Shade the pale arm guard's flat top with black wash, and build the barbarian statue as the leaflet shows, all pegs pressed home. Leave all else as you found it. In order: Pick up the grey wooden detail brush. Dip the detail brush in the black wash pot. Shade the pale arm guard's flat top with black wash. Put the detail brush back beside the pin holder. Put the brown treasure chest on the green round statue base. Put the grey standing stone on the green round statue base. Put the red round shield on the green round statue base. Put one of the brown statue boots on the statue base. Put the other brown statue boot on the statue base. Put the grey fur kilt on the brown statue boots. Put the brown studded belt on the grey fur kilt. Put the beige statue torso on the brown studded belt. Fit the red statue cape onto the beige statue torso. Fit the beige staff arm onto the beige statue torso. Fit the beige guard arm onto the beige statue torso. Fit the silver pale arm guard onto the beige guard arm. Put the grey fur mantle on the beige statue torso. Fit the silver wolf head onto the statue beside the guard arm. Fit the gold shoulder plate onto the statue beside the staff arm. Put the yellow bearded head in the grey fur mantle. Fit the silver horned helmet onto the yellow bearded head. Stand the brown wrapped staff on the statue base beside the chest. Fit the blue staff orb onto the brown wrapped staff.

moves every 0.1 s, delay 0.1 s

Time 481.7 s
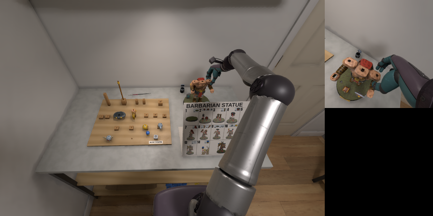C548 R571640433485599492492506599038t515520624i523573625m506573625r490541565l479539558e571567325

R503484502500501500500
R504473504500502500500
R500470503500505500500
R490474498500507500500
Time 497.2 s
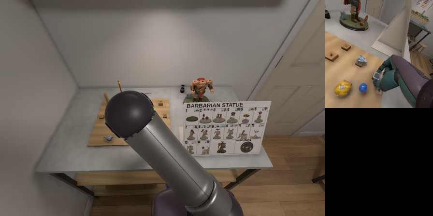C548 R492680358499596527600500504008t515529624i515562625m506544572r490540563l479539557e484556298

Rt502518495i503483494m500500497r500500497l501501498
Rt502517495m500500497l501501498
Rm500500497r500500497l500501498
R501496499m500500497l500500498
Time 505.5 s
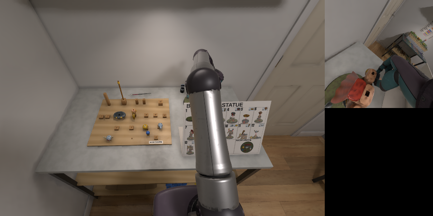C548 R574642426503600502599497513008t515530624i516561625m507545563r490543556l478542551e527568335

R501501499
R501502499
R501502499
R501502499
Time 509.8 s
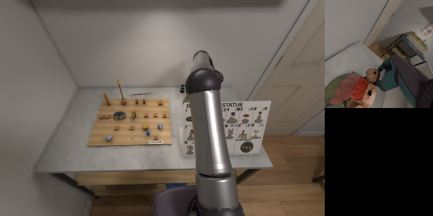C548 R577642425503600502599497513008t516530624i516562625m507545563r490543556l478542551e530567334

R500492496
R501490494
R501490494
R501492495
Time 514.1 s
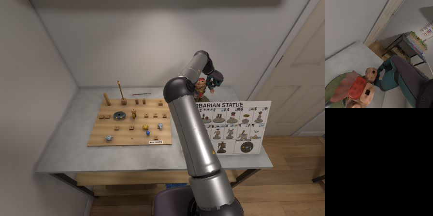C548 R574644425503600502599497513008t516530624i516562625m507545563r490543556l478542551e510578337

hold
hold
R501500499
hold
R501501500
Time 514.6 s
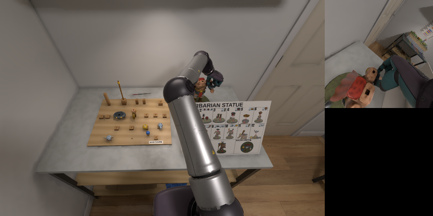C548 R574644425503600502599497513008t516530624i516562625m507545563r490543556l478542551e510578337

R501502499
R501502499
R501502499
R500502499
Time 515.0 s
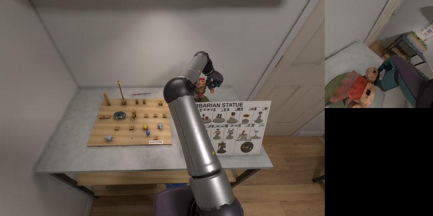C548 R574645426503600502599497513008t516530624i516562625m507545563r490543556l478542551e510578337

hold
R500502499
R500502499
hold
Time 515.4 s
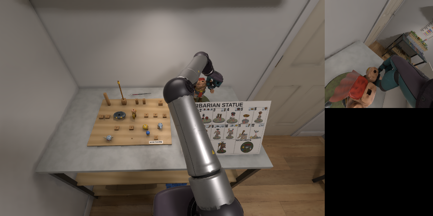C548 R574645426503600502599497513008t516530624i516562625m507545563r490543556l478542551e510579338

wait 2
Rt501512497i502487496
Rt500504499i500495499
Rt500499500i500501500
Rt500497500i500503500
hold
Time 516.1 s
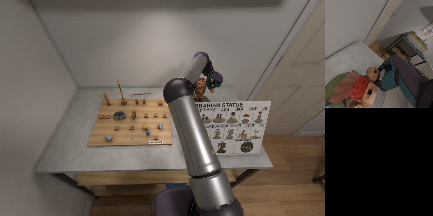C548 R577644424503600502599497513011t516529624i516565626m507545563r490543556l478542551e513577337

hold
Rt500501500
R501499499t500501500
R501498498
R502494496
R502488493
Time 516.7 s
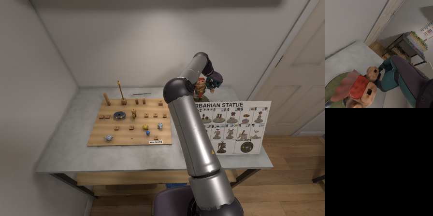C548 R573646425503600502599497513012t516528624i516566626m506545563r490543556l478542551e510578337

R503476489500498501500
R503465486500495501500
R498452482500491500500i500501500m500499504r500498502l500499501
R489447480500487500500t500499500m500499507r500499504l501498505
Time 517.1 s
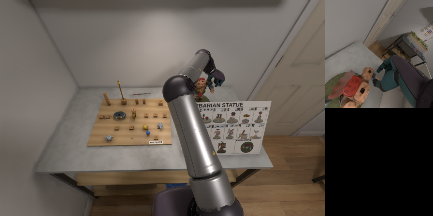C548 R574638422502600502599498517012t516528624i516566626m506545563r490543556l478542551e509570332

R471455479500485500500i499501500m500498507l500499503
R455471480500483500500m500500504r500499506l501498505e477468462
R442491483499483500500m500501503l501499504e472478465
R436506487499483500500m500500502r500499505e472486469
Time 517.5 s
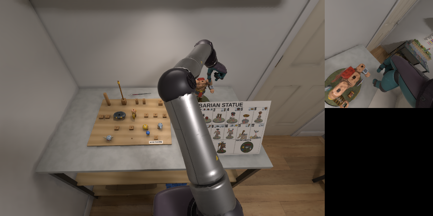C548 R564622414502600503593497535013t516527624i515567626m507543571r490540563l479539557e505557319

R435515490499483501500m500500502r500500502e474491473
R435519491499483501500t499500501m500500502r500500502l500500501e476494475
R435519491500483501500l500500501
R435520490500483500500
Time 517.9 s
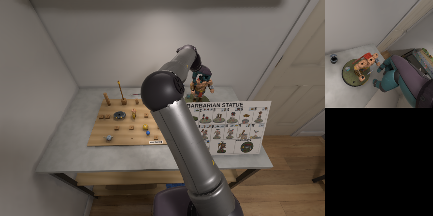C548 R545627411501600502586498551013t515527624i515567626m507543573r490540566l479539559e497554310

R436520490500483500500m500500501
R436520491499483500500
R436520491499483501500
R435520491499483501500
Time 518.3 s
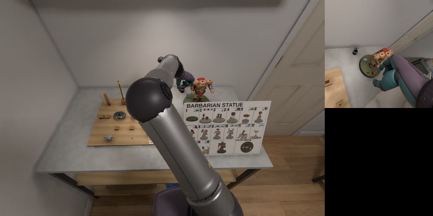C548 R523634409501600502574498567013t515527625i515567626m507543574r490540566l479539560e491554303

R435520491500483501500
R435520490500483501500
R436520490500483501500
R436520491500483500500
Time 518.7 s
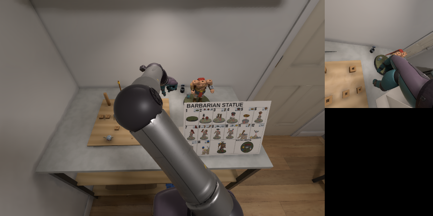C548 R498642406500600501557499582013t515527625i515567626m507543574r490540566l479539560e486555299

R436519491500483500500
R436519491500483500500
R435520491499483501500
R435519491499483501500
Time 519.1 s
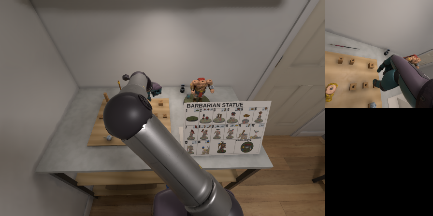C548 R479648403500600501542499591013t515527625i515567626m507543574r490540566l479539560e481558297

R435520491499483501500
R435519490500483500500
R435520490500483500500
R436519491500483500500
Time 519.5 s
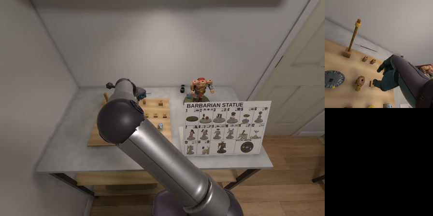C548 R457655401500600500524500597013t515527625i515567626m507543574r490540566l479539560e476564297

R441518492500485501500
R448516493500486501500
R460516494500489501500
R472516495500491501500
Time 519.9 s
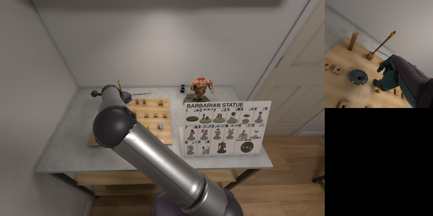C548 R437661398500600499506501600013t515527625i515567626m507543574r490540566l479539560e473570299

R484518496500493500500
R493517498500495500500
R499514499
R501509499
